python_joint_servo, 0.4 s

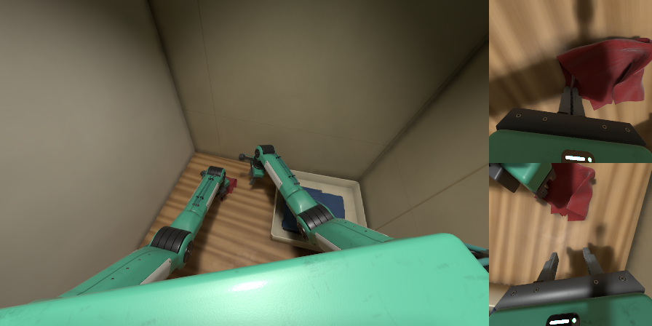R joints 31 2 -17 55 26 -80 -75, 657 -127 89, 2 28 -96, 100 -7 0, 50. L joints 31 -11 -18 40 0 -72 58, 616 46 13, 1 0 -100, 60 -80 0, 2. Torso joints 921. Base. Head -9 52. Camera 130 -12 905, 61 -9 -79, -15 -99 0
right.servo_j([0.536, 0.042, -0.301, 0.965, 0.461, -1.392, -1.315])
right.gripper.move(0.050)
left.servo_j([0.540, -0.187, -0.321, 0.696, 0.007, -1.257, 1.011])
left.gripper.move(0.002)
torso.move(0.921)
base.move(0.000, 0.000, 0.000)
head.move(-0.151, 0.902)

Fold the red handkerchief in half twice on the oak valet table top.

right.servo_j([0.515, 0.025, -0.314, 0.997, 0.435, -1.396, -1.266])
left.servo_j([0.441, -0.149, -0.296, 0.859, 0.064, -1.223, 0.945])
left.gripper.move(0.005)
head.move(-0.149, 0.905)
